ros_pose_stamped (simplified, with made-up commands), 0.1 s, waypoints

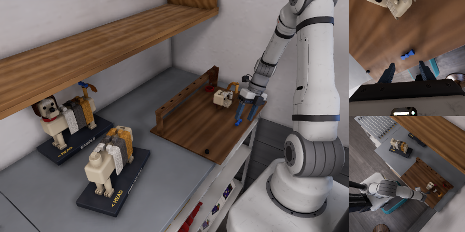R 383 -236 53, 6 35 -94, -36 -87 -34, 62. Base. Camera -21 564 699, 58 -56 -60, -71 -71 -2
pose: {position: {x: 0.3828, y: -0.2359, z: 0.0531}, orientation: {x: -0.966, y: 0.185, z: 0.005, w: 0.178}}
gripper: {position: 0.0616}
base: {forward: 0.0000, left: 0.0000, turn_left: 0.000}

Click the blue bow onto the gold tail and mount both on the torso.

pose: {position: {x: 0.3830, y: -0.2358, z: 0.0534}, orientation: {x: -0.975, y: 0.152, z: -0.028, w: 0.159}}
base: {forward: -0.0003, left: 0.0000, turn_left: 0.000}
